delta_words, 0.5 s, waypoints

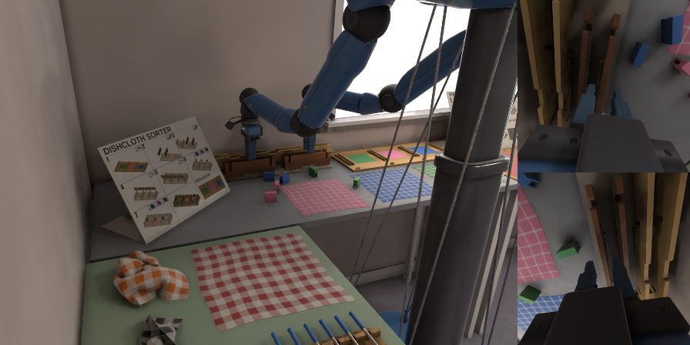R 207 534 1567, 1 100 0, -34 0 94, 27. L -30 533 1481, 1 100 0, 33 0 -94, 27. Base. Camera 629, 0 38 93, 100 0 0

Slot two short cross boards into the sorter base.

R right 10 down 47 away 4 tipaway 0 open 1 L left 12 down 47 near 3 tipaway 0 open 1 B500500500
